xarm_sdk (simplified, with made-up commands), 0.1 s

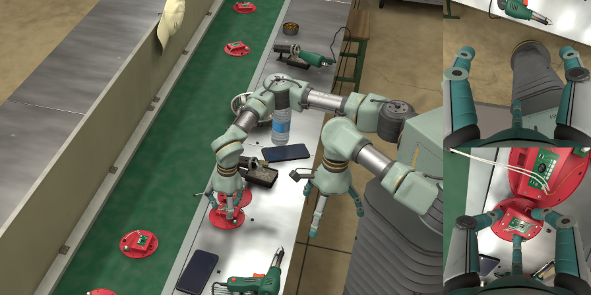R 483 -411 28, 0 2 -100, -65 76 2, 55, tips 0 -35 147, 31 18 146, -31 18 147. L 427 -37 309, 0 0 -100, 0 -100 0, 142, tips 0 82 147, 71 -41 147, -71 -41 147. Camera 1230 785 1402, -40 -67 -63, -86 50 2
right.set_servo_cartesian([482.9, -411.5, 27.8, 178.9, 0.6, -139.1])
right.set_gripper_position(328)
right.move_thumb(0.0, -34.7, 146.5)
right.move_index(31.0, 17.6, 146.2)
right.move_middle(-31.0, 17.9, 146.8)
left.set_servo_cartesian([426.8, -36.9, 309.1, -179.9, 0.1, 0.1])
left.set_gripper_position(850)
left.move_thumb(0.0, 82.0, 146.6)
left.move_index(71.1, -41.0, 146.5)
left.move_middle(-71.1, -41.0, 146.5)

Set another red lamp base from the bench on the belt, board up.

right.set_servo_cartesian([482.4, -411.3, 28.9, 179.0, 0.7, -139.0])
right.set_gripper_position(207)
right.move_thumb(0.0, -22.4, 142.9)
right.move_index(14.1, 7.8, 141.1)
right.move_middle(-14.7, 8.8, 141.2)
left.set_servo_cartesian([426.7, -37.1, 309.2, -180.0, 0.0, 0.1])
